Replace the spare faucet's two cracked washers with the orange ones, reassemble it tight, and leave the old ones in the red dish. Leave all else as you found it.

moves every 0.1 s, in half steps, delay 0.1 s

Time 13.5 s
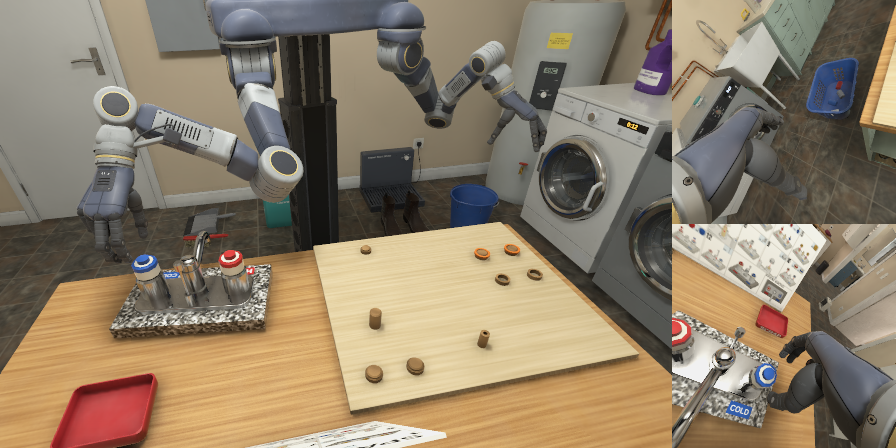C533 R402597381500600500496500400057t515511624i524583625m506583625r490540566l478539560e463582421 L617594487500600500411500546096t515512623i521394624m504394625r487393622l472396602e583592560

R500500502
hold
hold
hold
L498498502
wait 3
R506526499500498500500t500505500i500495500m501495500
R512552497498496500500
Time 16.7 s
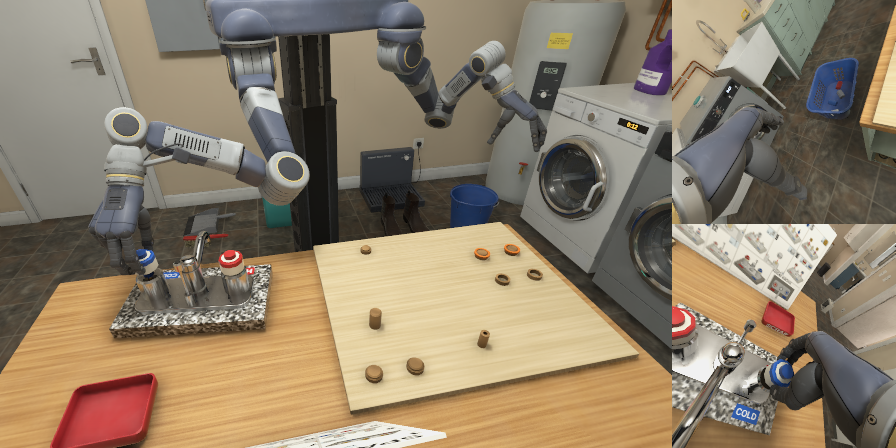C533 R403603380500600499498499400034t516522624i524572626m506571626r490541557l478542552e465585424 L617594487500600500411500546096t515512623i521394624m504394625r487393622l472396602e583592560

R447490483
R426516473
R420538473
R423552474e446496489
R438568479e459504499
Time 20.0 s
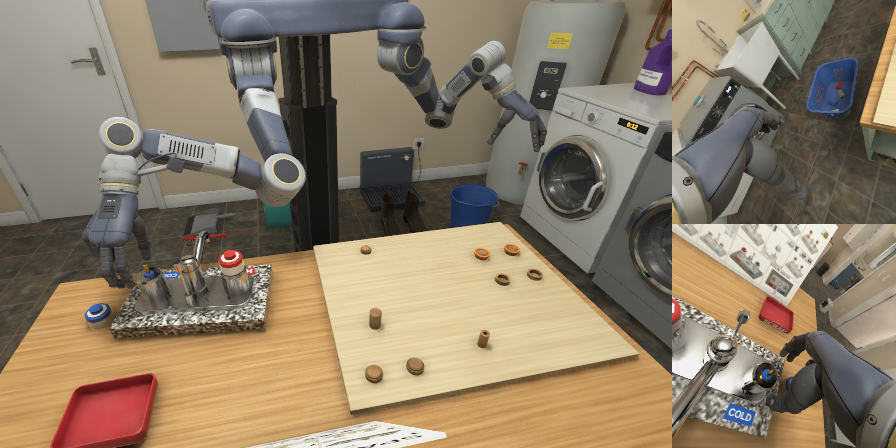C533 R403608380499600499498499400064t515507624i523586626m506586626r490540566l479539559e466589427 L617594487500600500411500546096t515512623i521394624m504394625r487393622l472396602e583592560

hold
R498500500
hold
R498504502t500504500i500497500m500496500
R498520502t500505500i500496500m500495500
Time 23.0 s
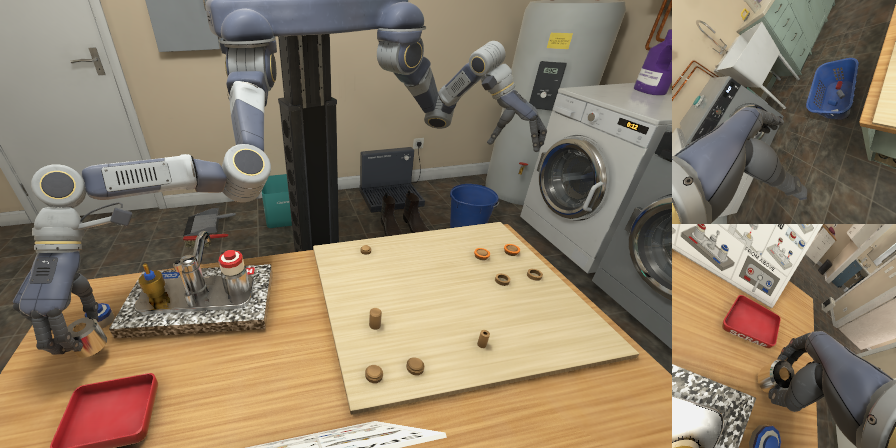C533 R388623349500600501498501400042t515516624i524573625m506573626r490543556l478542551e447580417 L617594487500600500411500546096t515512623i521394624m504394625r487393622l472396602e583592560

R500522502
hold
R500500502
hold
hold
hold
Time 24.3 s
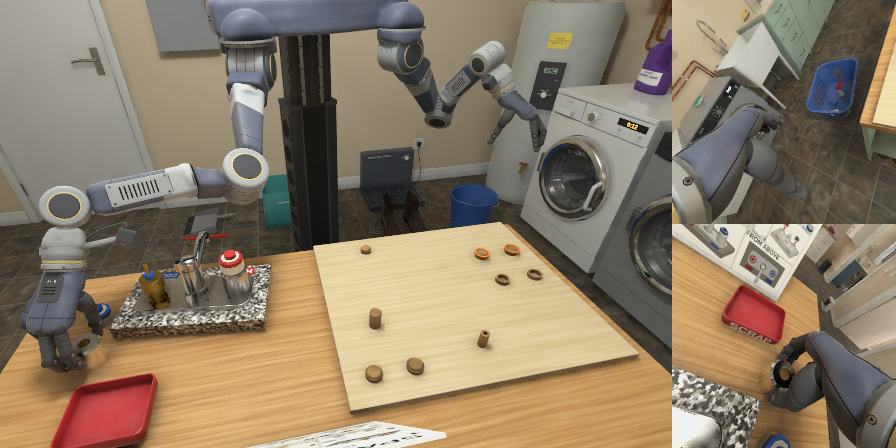C533 R388627348500600500498500400053t515511625i524579625m506579626r490543556l478541551e447582418 L617594487500600500411500546096t515512623i521394624m504394625r487393622l472396602e583592560

R501458506500502500500t500491500i500512500r500499505l501498505
R511438520500510500500r500499503l500499503e529486493
R519428539500522500500r500500502l500500502e549490497
R526432554500530500500r500501504l500500502
R530444561500532498500r500501504
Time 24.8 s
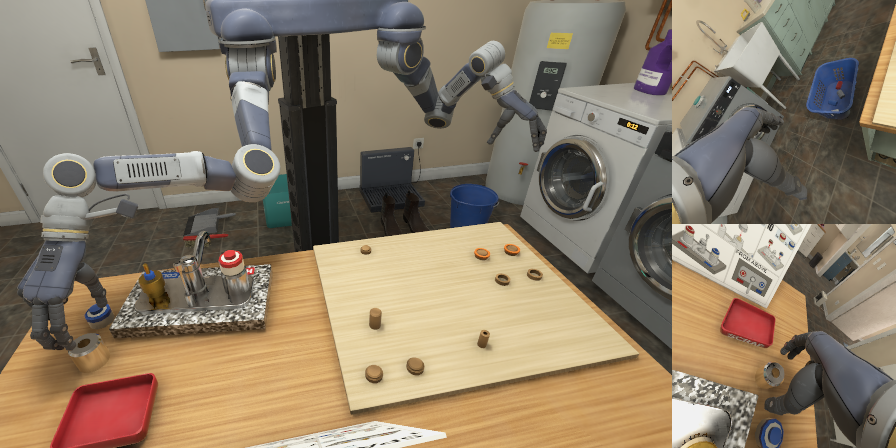C533 R391611355499600499484499401074t515502625i524591625m506591626r490541562l478539556e456580418 L617594487500600500411500546096t515512623i521394624m504394625r487393622l472396602e583592560

R530454563502532498500l501500502
R530462563502534500500r500499501
R531468567502534500500r500499501l500500502
R532478569502534500500e556512533
R531500567502532500500e554518541
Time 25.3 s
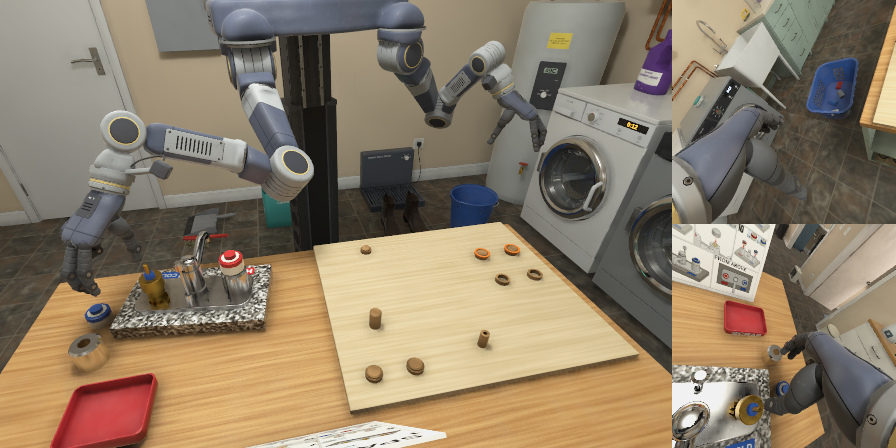C533 R400601372500600499454499411074t515502625i524591625m506591626r490541565l478539559e472584425 L617594487500600500411500546096t515512623i521394624m504394625r487393622l472396602e583592560

R530522559502526500500r500500501
R517534537502518500500
R503536516502512500500
R499524506
hold
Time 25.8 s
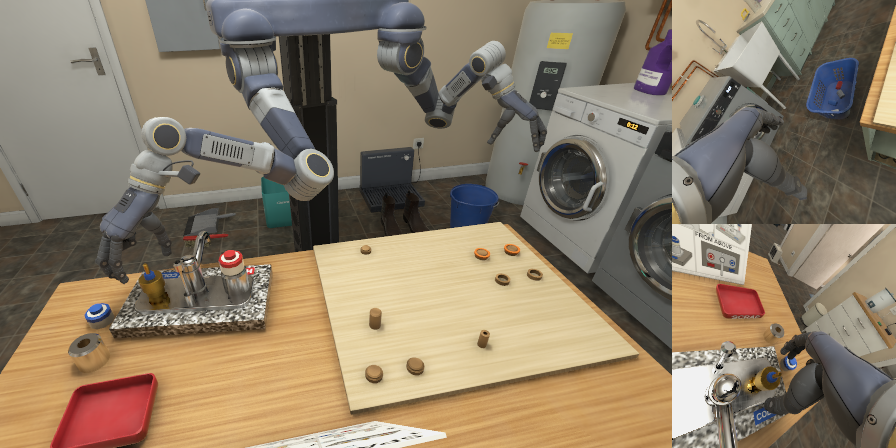C533 R404608381500600500441500419074t515502625i524591625m506591626r490541566l478539559e479590435 L617594487500600500411500546096t515512623i521394624m504394625r487393622l472396602e583592560

hold
hold
R498522500t500508500i500492500m500492500
R498544500500500498500t500511500i500488500m500488500
R498546500t500511500i500488500m500488500
R498536500t500510500i500488500m500487500
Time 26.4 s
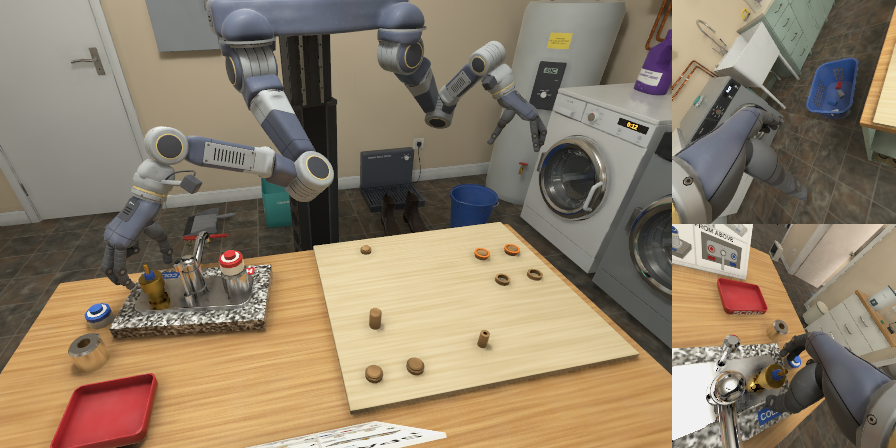C533 R404614381500600500441501419056t515510625i524582625m506582626r490541566l478539559e478593439 L617594487500600500411500546096t515512623i521394624m504394625r487393622l472396602e583592560

R498522502t500510500i500488500m500487500
Rt499509500i500488500m500487500
Rt500510500i499500500m500499499
Rt500505499i499496499m500495498r500500499
Rt502519495i498489497m500489495r500500497l501500498
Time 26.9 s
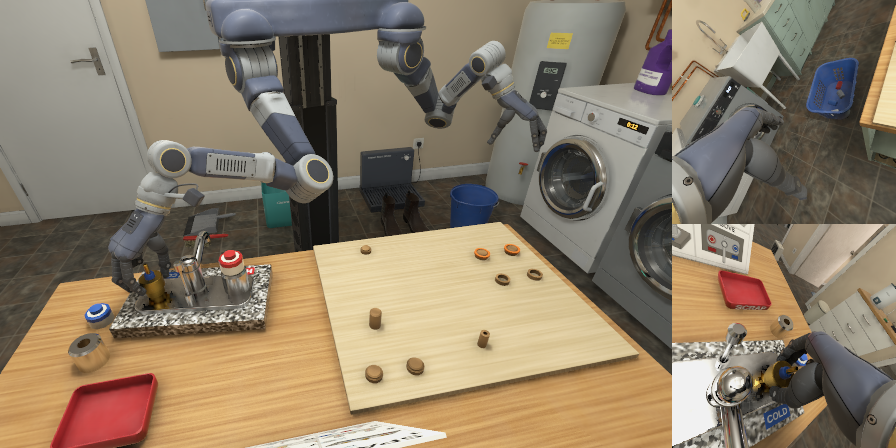C533 R404618380500600500441500419036t515521625i524572626m506571626r490541566l478539559e478595440 L617594487500600500411500546096t515512623i521394624m504394625r487393622l472396602e583592560

Rt503531489i498481494m499481492
R500500502500492500500t503534488i498479494m499480492r500500497l501501497
R500498502500484500500t504535487i497478494m499479492r500500497
R500498500500482500500i497479494r500500497l501500498
R500498500500482500500r500500497l500500498
R502498502500482500500t501535487r500500497l500500498e492500493
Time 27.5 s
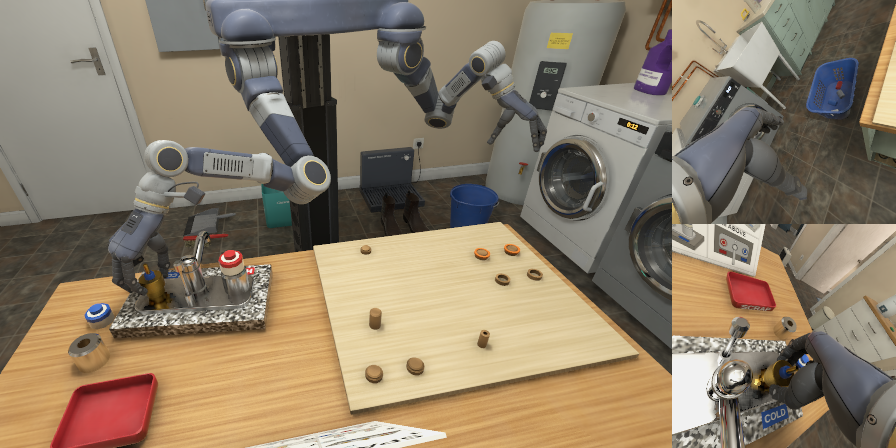C533 R404618380500600500450500414033t517522624i524570626m505569625r490541561l479540555e476596440 L617594487500600500411500547096t515512623i521394624m504394625r487393622l472396602e583592560

R502498502498482500500
R502498502500488498500t499535487r500501497l500501498
R502498502500492498500
R504498501500494500500t496535487m501482493l500501498
R504498501500494500500r499501499
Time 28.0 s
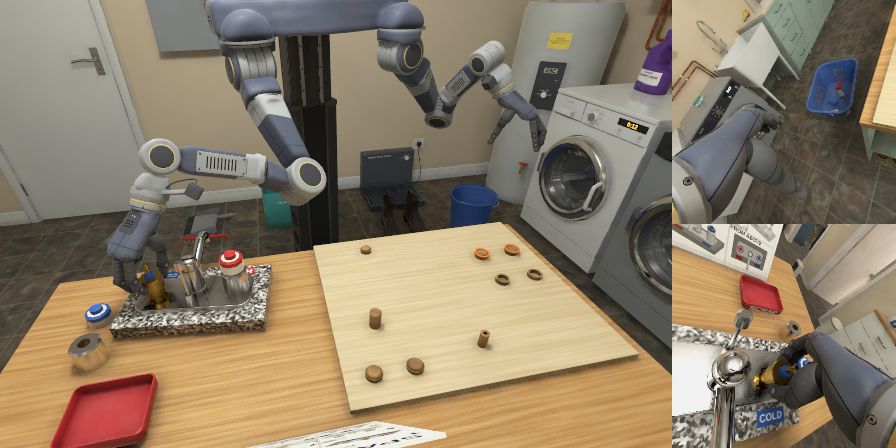C533 R404618381500600500459500409032t520522624i523571626m504568625r490541557l479541552e474596439 L617594487500600500411500547096t515512623i521394624m504394625r487393622l472396602e583592560

R504498501500494500500
R504498501500494500500
R504498501500492500500t494535487r500501499l500501499
hold
R504498501500492498500
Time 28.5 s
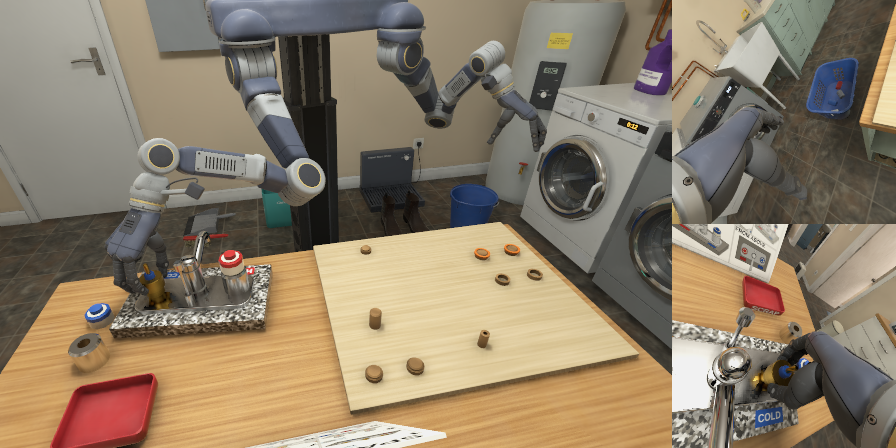C533 R404618381500600500462500407032t520522624i523571626m505568625r490542556l478542551e473596439 L617594487500600500411500546096t515512623i521394624m504394625r487393622l472396602e583592560

Rt493535487
R504498501500492500500
R504498501500492500500t491535487
R504498501500492500500
R504498501500492500500
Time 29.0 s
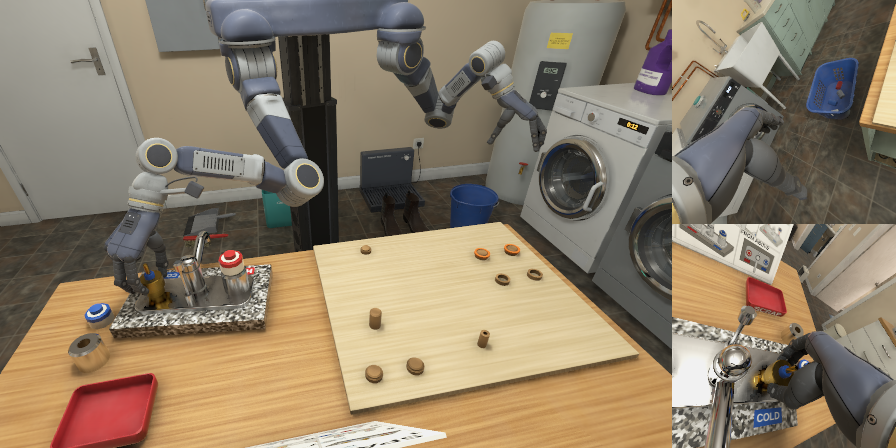C533 R404618381500600500465500406032t520522624i523571626m505568625r490543556l478542551e473596438 L617594487500600500411500546096t515512623i521394624m504394625r487393622l472396602e583592560

R504498501500492498500
R504498501500492498500t489535487
R504498501500492500500
hold
hold
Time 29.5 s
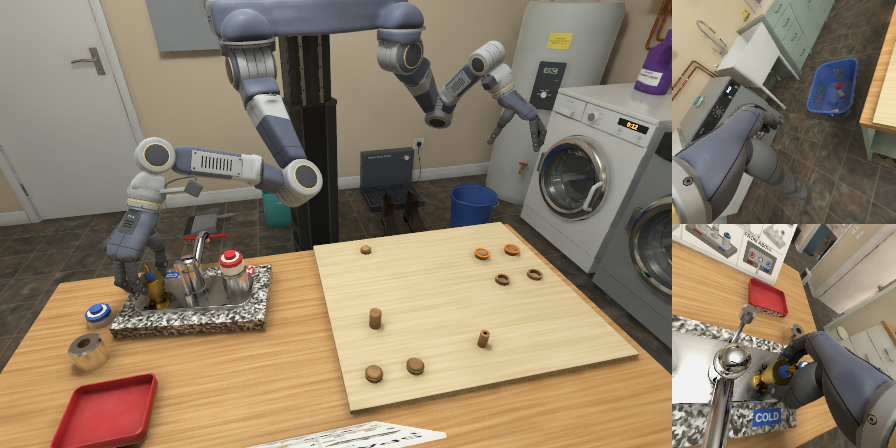C533 R404618381500600500468500405032t520522624i523571626m505568625r490543556l478542551e472596438 L617594487500600500411500546096t515512623i521394624m504394625r487393622l472396602e583592560

Rt488535486
hold
hold
Rt487535486
hold
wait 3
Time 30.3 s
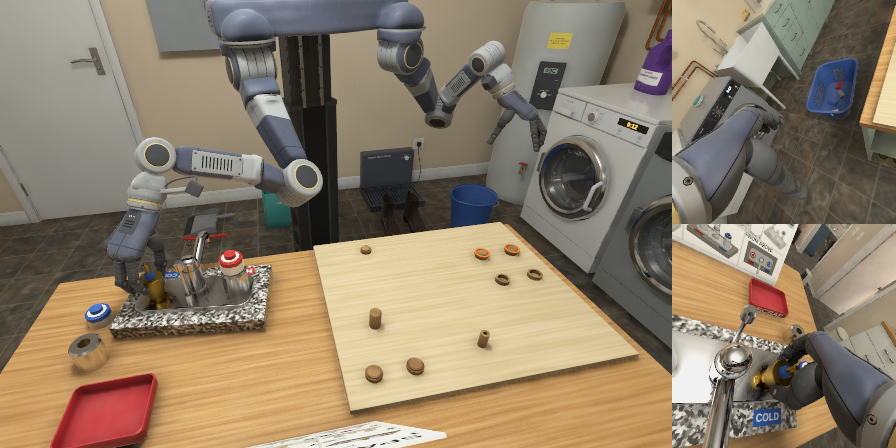C533 R404618380500600500468500405033t516522624i523571626m505569626r490543556l478542551e472596438 L617594487500600500411500546096t515512623i521394624m504394625r487393622l472396602e583592560

hold
hold
hold
R502498502500494500500
hold
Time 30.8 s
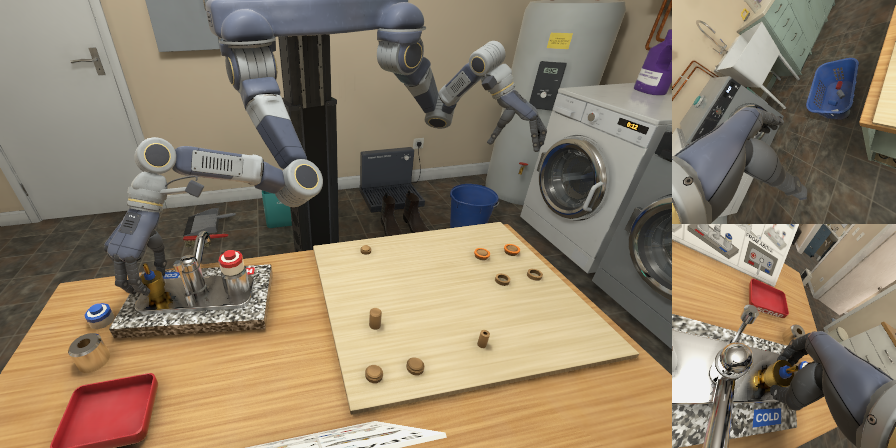C533 R404618380500600500468500405033t515522624i523571626m505569626r490543556l478542551e472597438 L617594487500600500411500546096t515512623i521394624m504394625r487393622l472396602e583592560

R502498502500494498500
Rt492534487
hold
hold
R500498502500492500500
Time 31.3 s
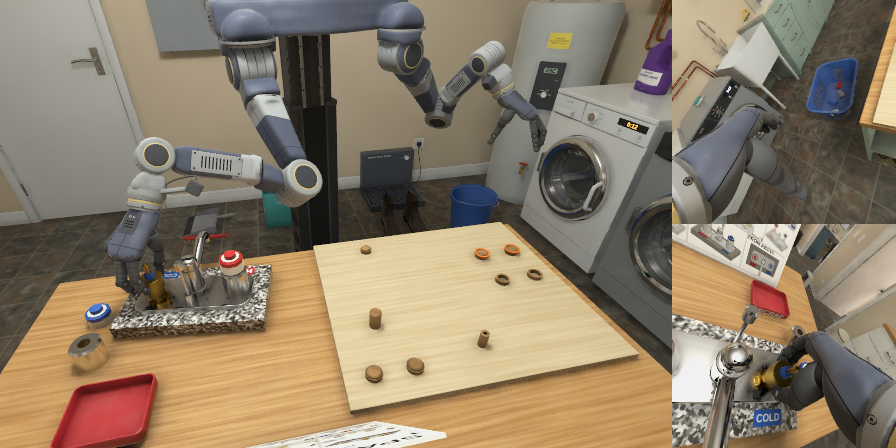C533 R404618380500600500469500405033t512522624i524570626m505569626r490543556l478542551e472596438 L617594487500600500411500546096t515512623i521394624m504394625r487393622l472396602e583592560

R500498502500488500500
R500498502500484500500t496534488i498480494
R498498502500480500500
R498498502502474500500t500534488m501480492
R499498504502470500500e478494482
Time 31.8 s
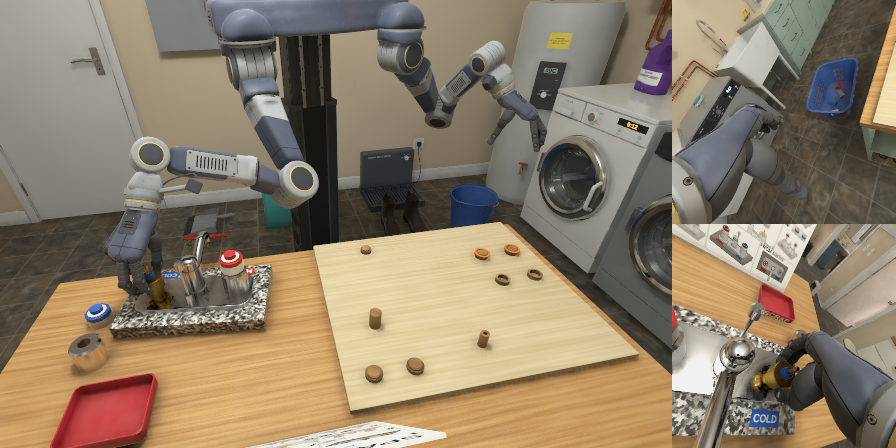C533 R405618380500600500484500401032t507522623i525568625m506570626r490543556l478542551e468597437 L617594487500600500411500546096t515512623i521394624m504394625r487393622l472396602e583592560

R497498505500466500500t504534488
R497498505500462500500t507534489
R497498505500460500500
R497498505500458500500t509534489i496483494
R497498505500460500500
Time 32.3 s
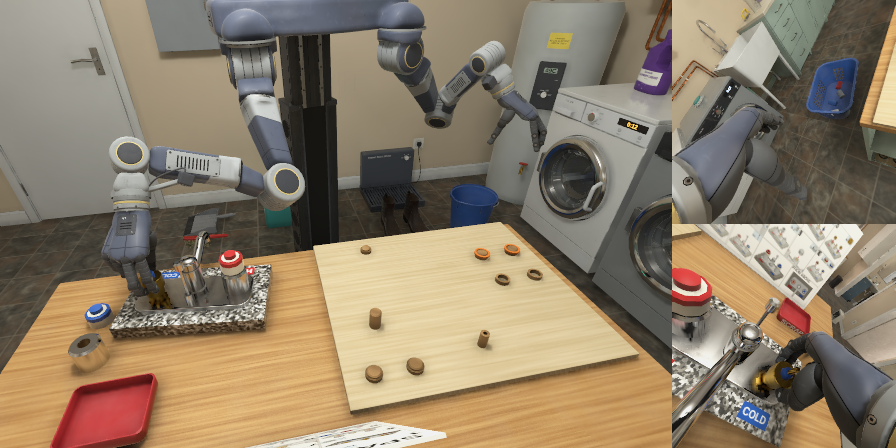C533 R405618380500600499519499402032t507522623i526568625m508570626r490543556l478542551e460596432 L617594487500600500411500546096t515512623i521394624m504394625r487393622l472396602e583592560

R497498503502464500500t509534489m498481493e471490480
R497498503502476500500
Rt509535488i496482494
R499498504
Rt509535488i496481494m499480492
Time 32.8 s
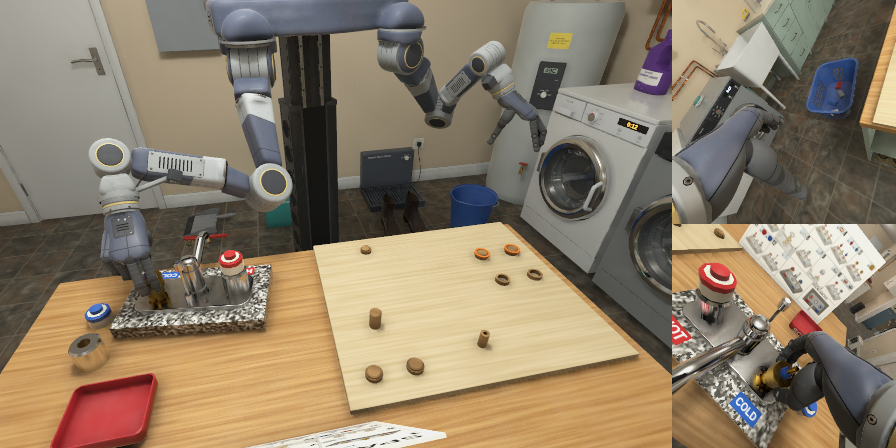C533 R405618380501600500536500407033t510521624i525569625m507570626r490543556l478542551e456595430 L617594487500600500411500546096t515512623i521394624m504394625r487393622l472396602e583592560

Rt507527493i497485496m499485495
Rt502510499i499495499m500495499
R499498504500500500500t499499500i500501500m500501500
Rt500498500i500502500m500502500
R498498502500502500500t500497500i500503500m500503500
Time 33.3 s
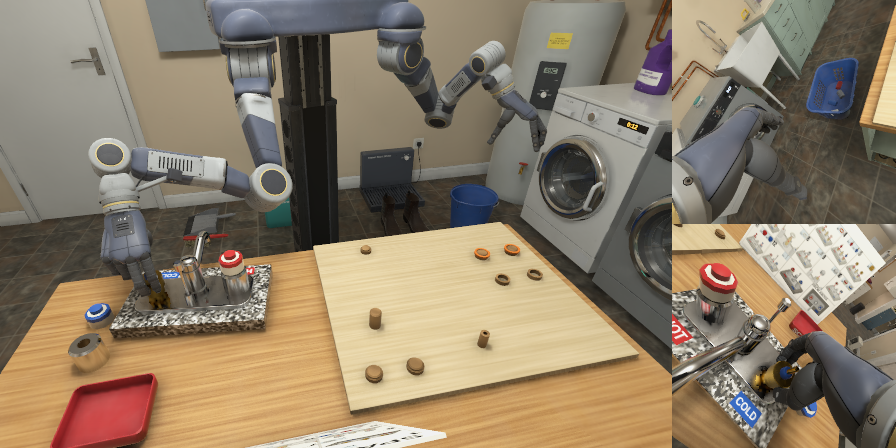C533 R405618380501600500537500407037t510520624i525571626m506572626r490543556l478542551e456595430 L617594487500600500411500546096t515512623i521394624m504394625r487393622l472396602e583592560

R500494498500510500500t500496500i500503500m500503500
R500488492500518500500t502491500i500510499m500510499r500499504l500498503
R502490483500526500500t504494500i499509500m500508499l500499503
R501494475500532500500i499505500r500498506l501498506
R487498476500536500500t503500500l501499503
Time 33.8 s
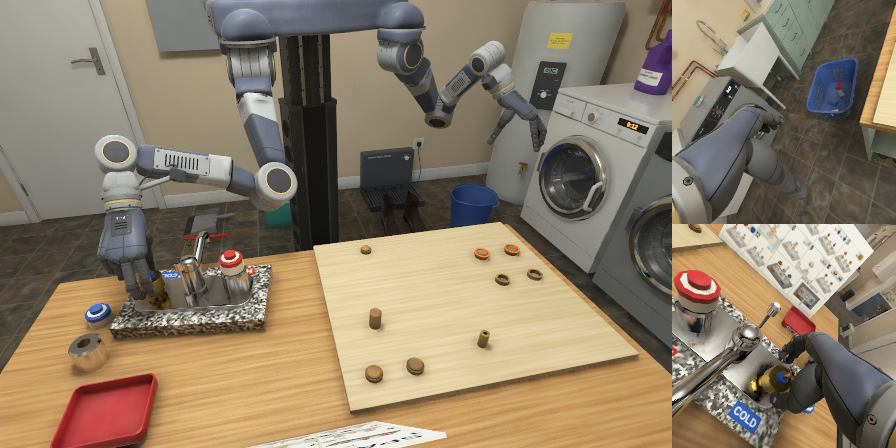C533 R405617377501600500518500402058t512508624i524582626m506582625r490541560l478540554e460594430 L617594487500600500411500547096t515512623i521394624m504394625r487393622l472396602e583592560

R476498477500536500500t504504500r500500502l501498503
R475498473500526500500t503508500r500500502l501499503e506486488
R482498467498514502500t502512500m500499500r500500502e503484485
R500498465498506500500t503516500r500500502
R519500467t506517501r500500502l500500501
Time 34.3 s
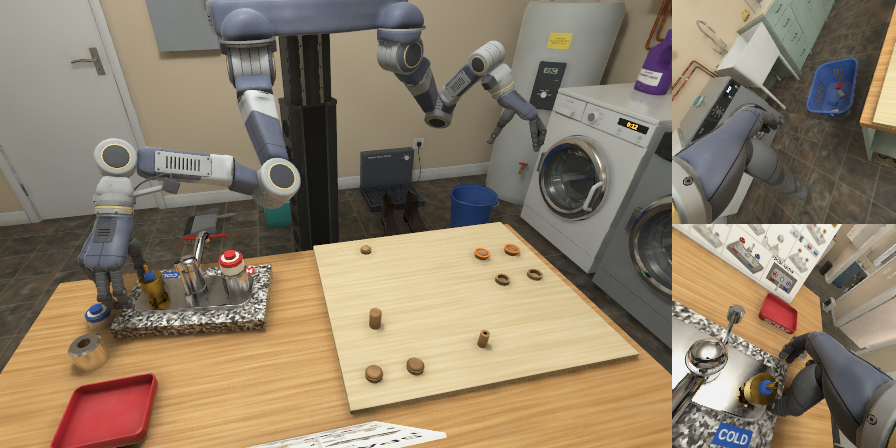C533 R400617371500600500498500400060t508506623i524581626m506581625r490541564l479539559e461591428 L617594487500600500411500547096t515512623i521394624m504394625r487393622l472396602e583592560

R534498478t510515501
R542498495t512508501
R540498514t513500501
R527500529t508494501
R508502537t504490501
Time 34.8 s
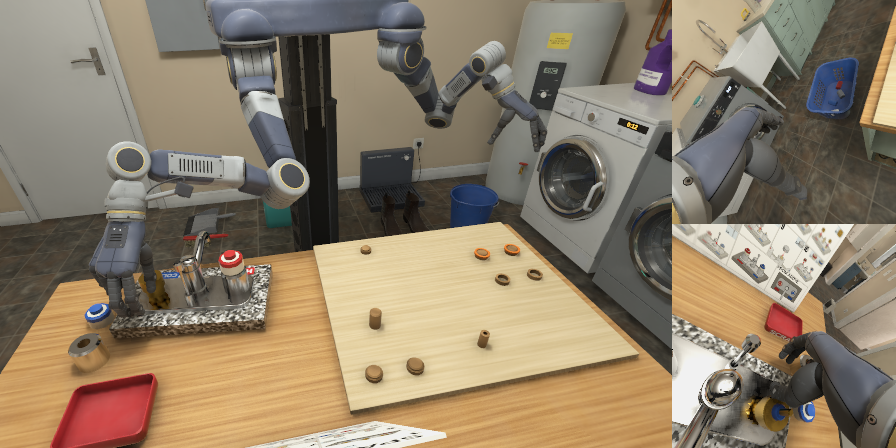C533 R409616370500600500498500400042t521524624i524581626m506581625r490540566l479539559e466593431 L617594487500600500411500546096t515512623i521394624m504394625r487393622l472396602e583592560

R489502535t500489500
R475502526t496488500
R469502517t494488500
R462502506t492491500
R462500496t489496500e481488480
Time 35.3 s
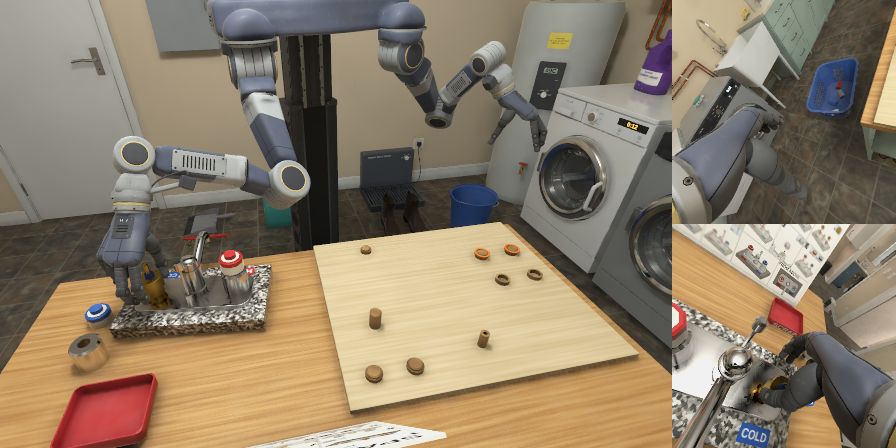C533 R405616375501600500497500400062t528504624i524581626m506581625r490540566l479539559e464594432 L617594488500600500411500546096t515512623i521394624m504394625r487393622l472396602e583592560

R469500480t489503500e485484477
R479500468t488509500
R498500462t488514500
R518500463t494516500
R534500476t501515500
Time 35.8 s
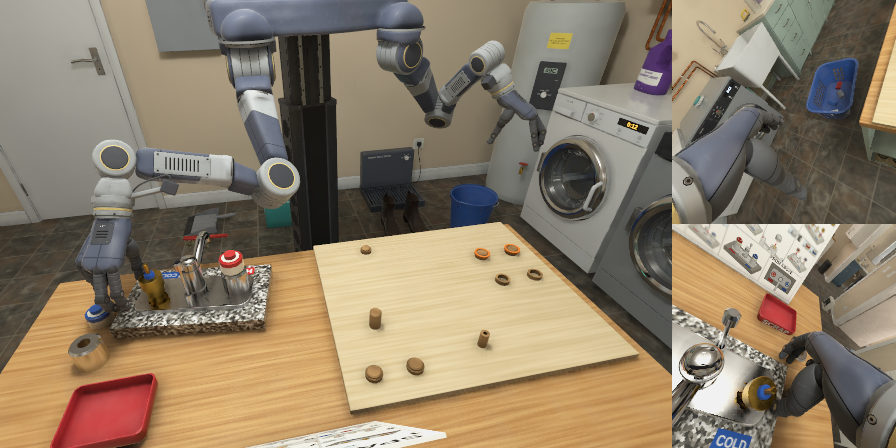C533 R401617369501600500498501400058t505508623i524581626m506581625r490540566l479539559e461591427 L616594487500600500412500547096t515512623i521394624m504394625r487393622l472396602e583592560

R539498493t506510500
R538498512t510506501
R529498528t511498502
R511500539t511490502
R492502539t510484503
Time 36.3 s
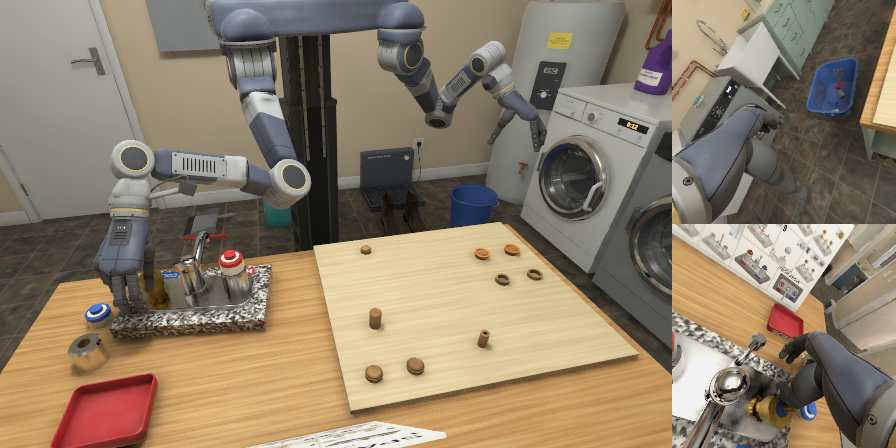C533 R409616370500600499499499400036t515530622i524581626m506581625r490540566l479539559e466594432 L617594487500600500411500546096t515512623i521394624m504394625r487393622l472396602e583592560

R476504532t506479503
R464506522t499478502
R461508509t495481501e482492485
R464504496t494489500
R471500482t492498500
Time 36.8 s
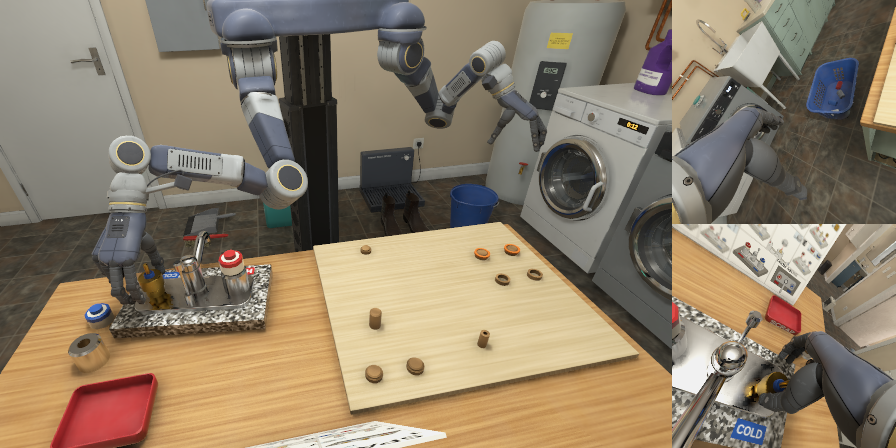C533 R403616375501600500497500400067t525499624i524581626m506581625r490540566l479539559e463593430 L617594488500600500411500547096t515512623i521394624m504394625r487393622l472396602e583592560

R479500472t491505500
R498500466t490511500
R517500465t493516500
R534500476t501517500
R543498488t509515501
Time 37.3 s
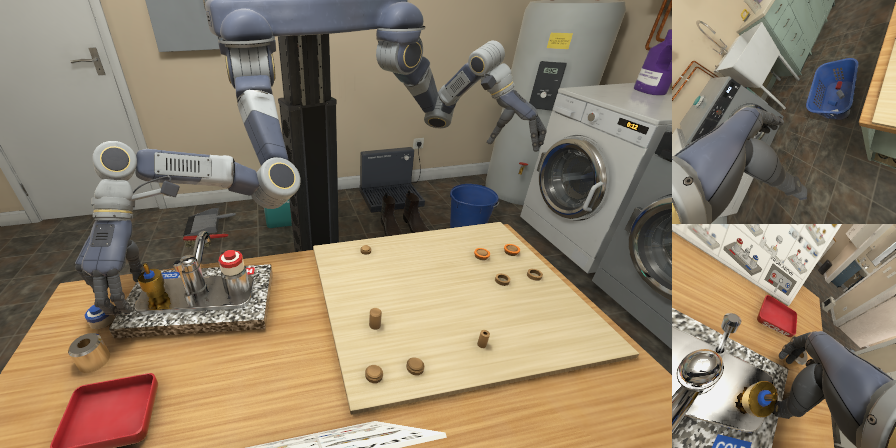C533 R402616368500600500498500400058t500508622i524581626m506581625r490540566l479539559e462591428 L616594487500600500412500547096t515512623i521394624m504394625r487393622l472396602e583592560

R541500509t513511501
R535502529t517501502
R513502540t513492502
R491504541t511485503e507508511
R474506530t504483502
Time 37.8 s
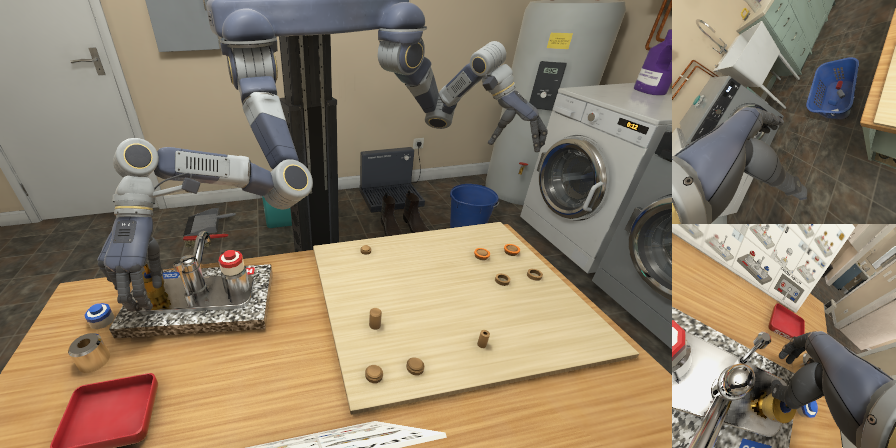C533 R409616373500600500498500400040t523526622i524581626m506581625r490540566l479539559e467594432 L617594488500600500411500546096t515512623i521394624m504394625r487393622l472396602e583592560

R466506520t498481502
R462504506t496488501
R464504494t494495501
R473502479t493502501
R483500471t492508501
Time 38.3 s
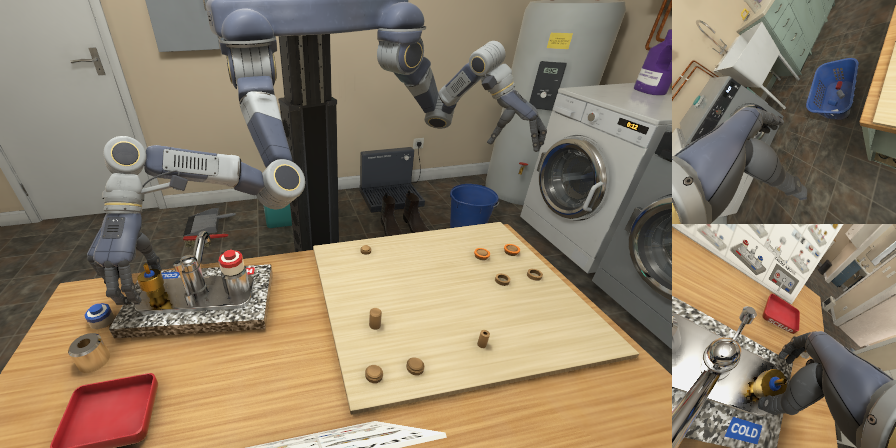C533 R401616374501600501497501400069t522497624i524581626m506581625r490540566l479539559e462593429 L617594488500600500412500547096t515512623i521394624m504394625r487393622l472396602e583592560

R498500466t492514500
R517500465t496518500
R534498478t503518500
R543498492t510513501
R544500513t512505501
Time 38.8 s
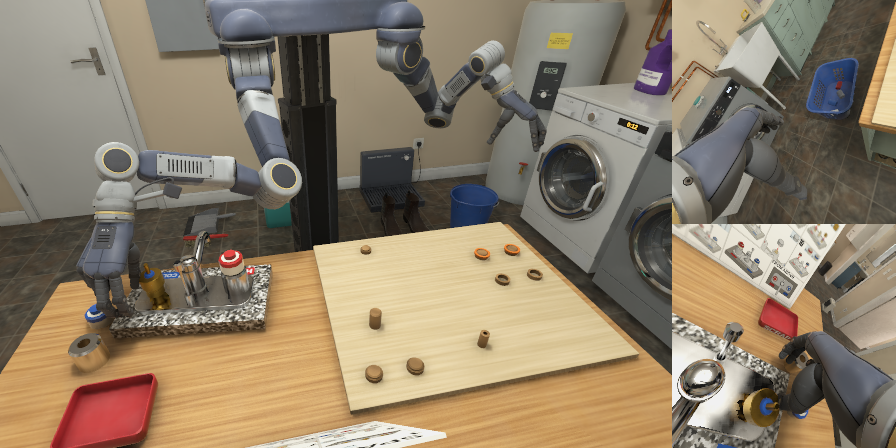C533 R405616367500600500499500400043t506523622i524581626m506581625r490540566l479539559e463592429 L616594487500600500411500546096t515512623i521394624m504394625r487393622l472396602e583592560

R536502531500504500500t512495502
R520504543500518500500t508491502e535518535
R501502549500530500500t504490501e535516535
R476500548500536500500t501492500e520512524
R462500541500534500500t497496500e507506513
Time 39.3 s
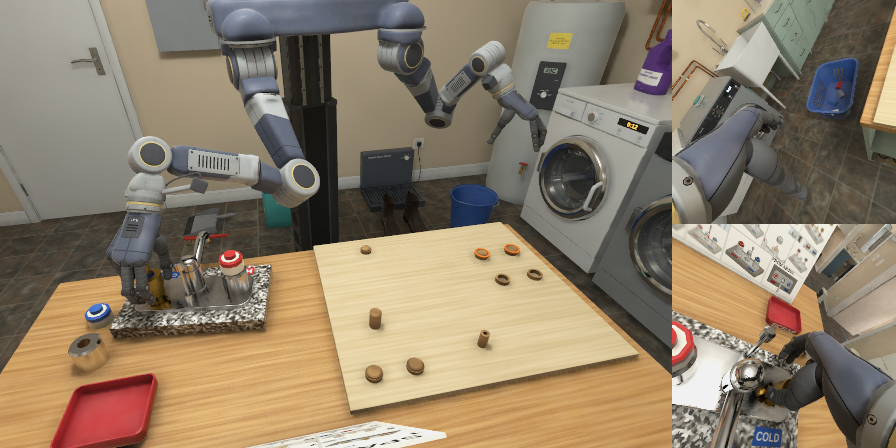C533 R408616377500600500479500402052t519514624i524581626m506581625r490540566l479539559e471596437 L617594488500600500411500546096t515512623i521394624m504394625r487393622l472396602e583592560

R473500525500520500500t496498500
hold
R497500503500502500500
hold
hold
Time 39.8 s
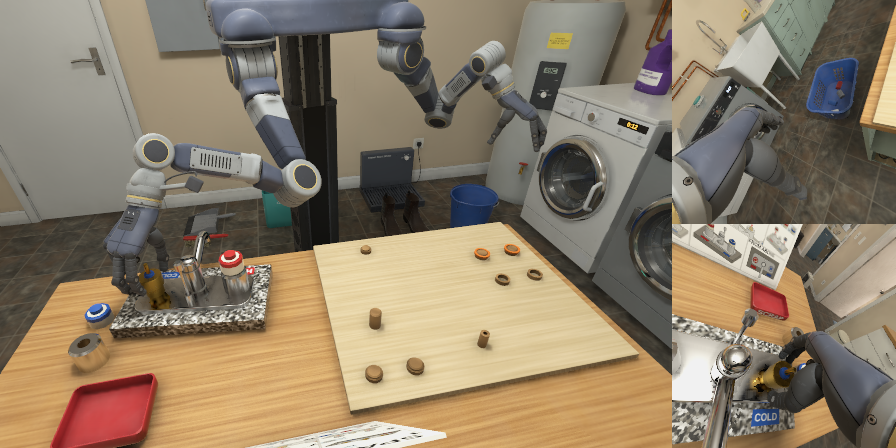C533 R405616380500600500470500405054t515512624i524581626m506581625r490540566l479539559e471596438 L617594487500600500411500546096t515512623i521394624m504394625r487393622l472396602e583592560

Rt500505500i500496500m500496500
R498498500i500495500m500495500
Rt500505500i500495500m500495500
R498498500502498500500t500504500i500494500m500495500
R498500502t499504500i500494500m500495500
R498500502500500500500t499504500i500494500m500495500
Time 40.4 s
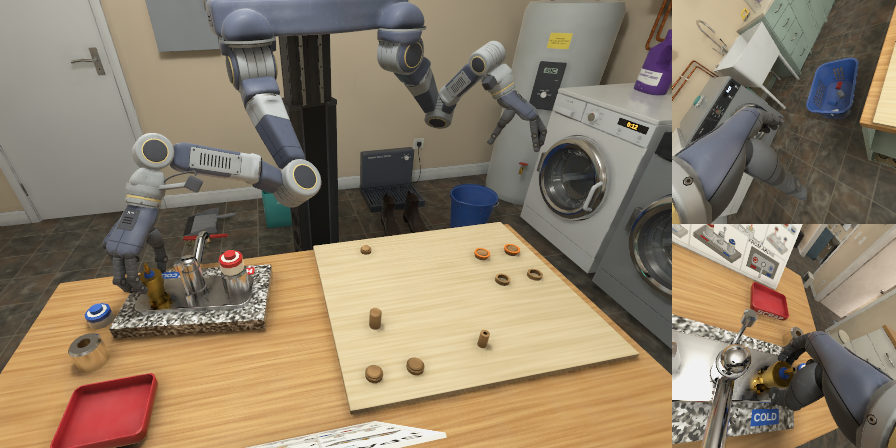C533 R404616380500600501471500404040t516519624i524574626m506574625r490540566l479539559e471596437 L617594487500600500411500546096t515512623i521394624m504394625r487393622l472396602e583592560

Rt500504500i500497500m500495500
Rm500498499
Rt501509498i499495498m500496498r500500498l500501498
R498500502500496500500t501515497i499492498m500493498r500500497l501500497
R498500502500474500500t501515497i499491498m500493498r500500497l501500497
R498500500500448500500t501516497i499490498m500492498r500500497l501501497
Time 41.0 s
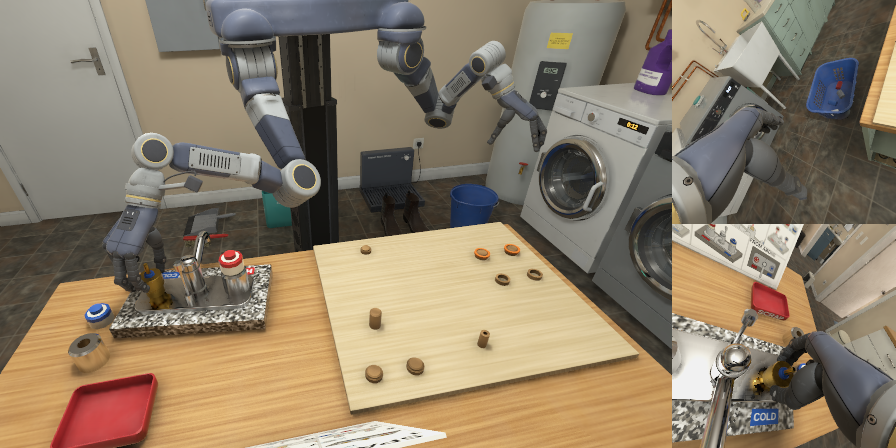C533 R405616380500600500474500403035t515521624i524571625m506571625r490540563l479539557e469596436 L617594487500600500411500546096t515512623i521394624m504394625r487393622l472396602e583592560

R498500500500436498500r500500497l501500497
R498496502498438498500r500500497l500500498
R498480502498462500500r500500497l500500498e469484472
R498458502500486500500
R500434500
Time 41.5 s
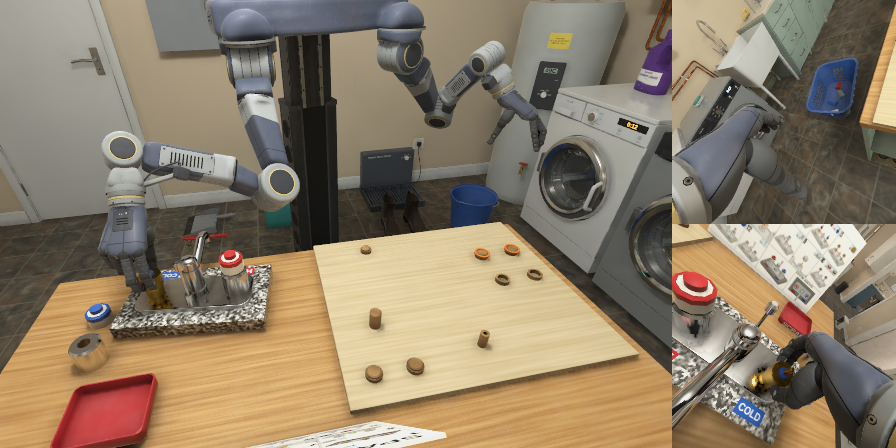C533 R404614380500600500520500402035t515521624i524571625m507571625r490540559l479539553e459594429 L617594487500600500411500546096t515512623i521394624m504394625r487393622l472396602e583592560

R494424499500502498500r500501498l500501499
R473446488500506498500
R450482476500508500500
R429518465500510500500r499501499l500501499
R417542459500512500500e456486485
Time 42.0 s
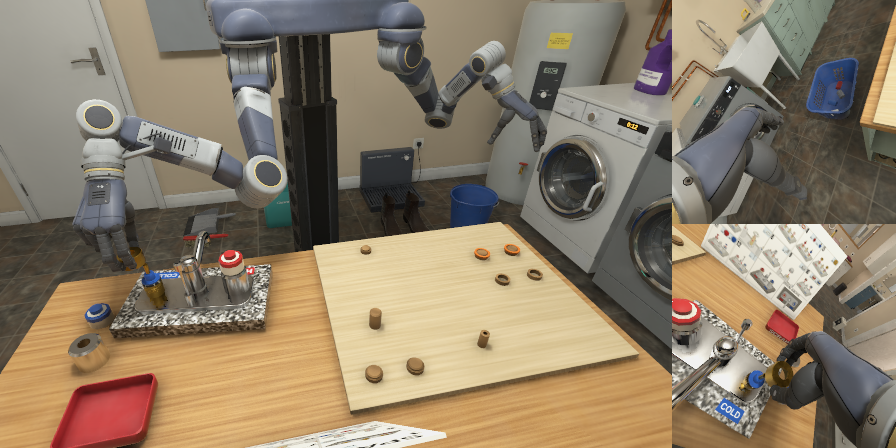C533 R397602377500600500516500401035t515521624i524571625m507571625r490541557l479541552e450586421 L617594487500600500411500546096t515512623i521394624m504394625r487393622l472396602e583592560

R415554458500514500500e456486487
R417554457498516500500e453488492
R417556459498516500500e450488495
R419558461498514502500
R433564468498512502500
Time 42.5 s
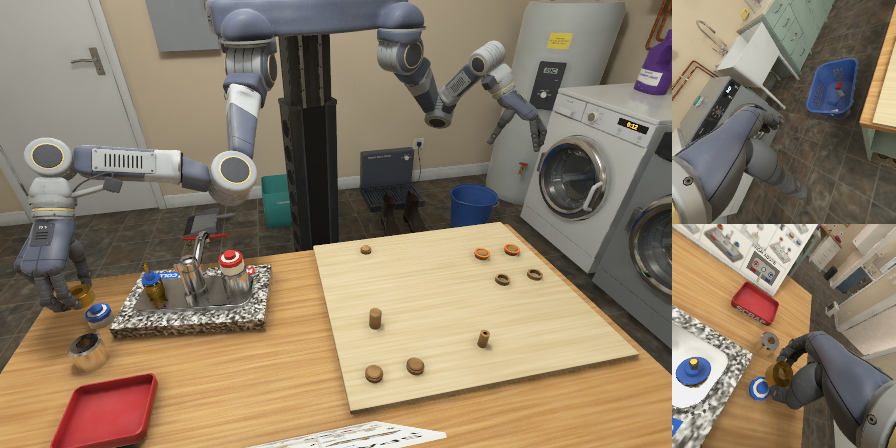C533 R374617365501600501503501400035t515521624i524571625m507571625r490542556l478541551e435582419 L617594487500600500411500546096t515512623i521394624m504394625r487393622l472396602e583592560

R452566478498510502500
R475556489
R493540497
R502520500
R502506502498500500500t502516496i498491498r500501499
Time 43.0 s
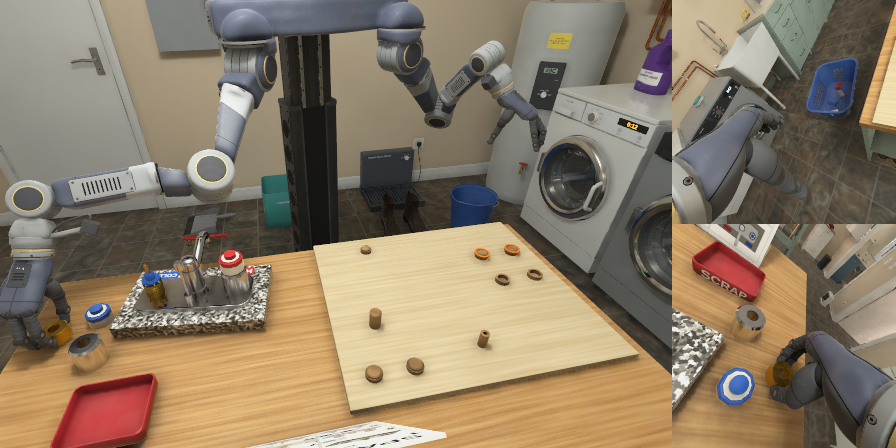C533 R365631360500600501498501400035t515521624i524571625m507571625r490542556l478541551e430583421 L617594487500600500411500546096t515512623i521394624m504394625r487393622l472396602e583592560

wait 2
Rt502512498i499493499m500494498
Rt501504500i500498500m500498500
Rt500499500i500501500m500501500
Rt500498500i500502500m500502500
Rt500497500i500503500m500503500
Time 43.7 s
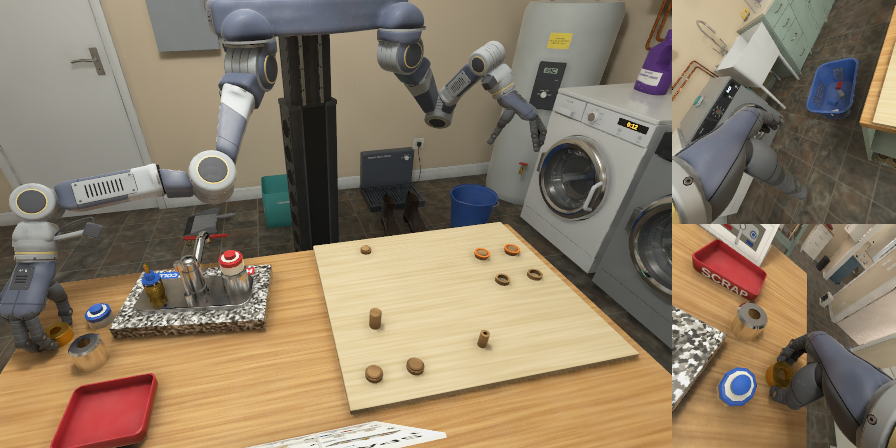C533 R366632360500600500498500400038t515519624i524572626m507573625r490543556l478541551e430584421 L617594487500600500411500546096t515512623i521394624m504394625r487393622l472396602e583592560

R500496502t500496500i500504500m500504500
R502476502t500495500i500507500m500507500r500498504l500500503
R507456505m500505500r500499503l500499503
R529446518r500499507l501498506e533496491
R554444531r500499505
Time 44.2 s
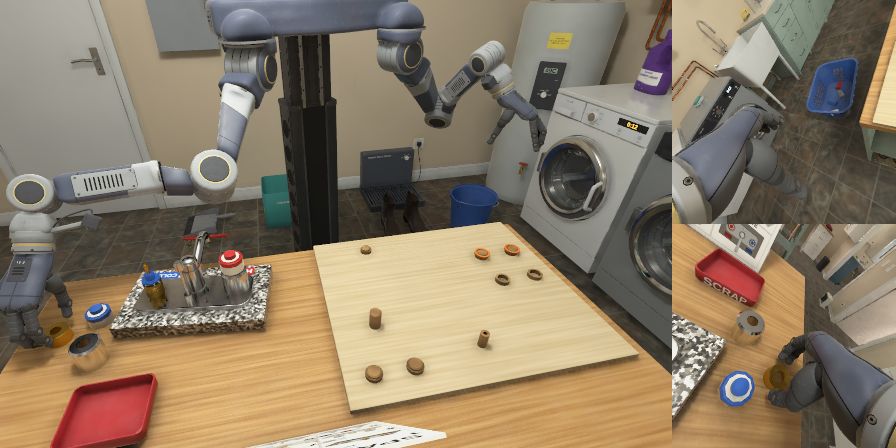C533 R368624362500600500498500400051t515514624i524580626m507580626r490541560l478540555e434583420 L617594487500600500411500546096t515512623i521394624m504394625r487393622l472396602e583592560

R574448539r500500502l500500503
R581452543r500500502l500500502
R584456547r500500502
R584456547e567518518
R584456545r500500502l501500501e564512519
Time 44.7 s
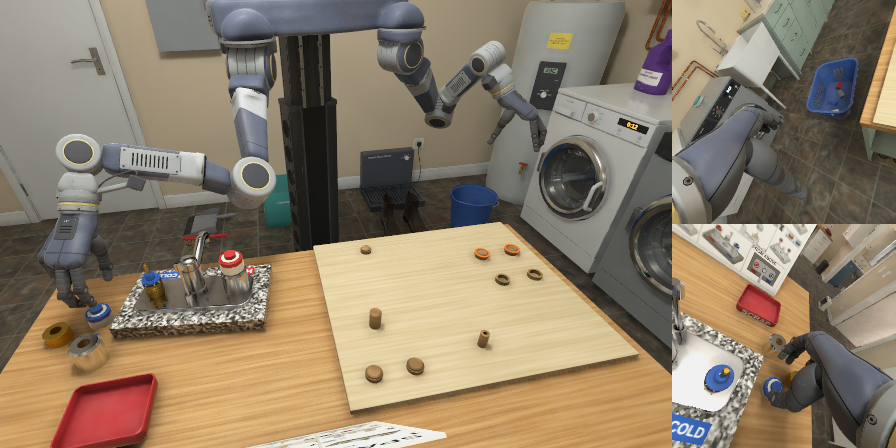C533 R390611373499600499498499400051t515513624i524580626m507580626r490541565l478539559e452589424 L617594487500600500411500546096t515512623i521394624m504394625r487393622l472396602e583592560

R579460542e556512520
R561468534e541508518
R541478526
R520490514
R505498505
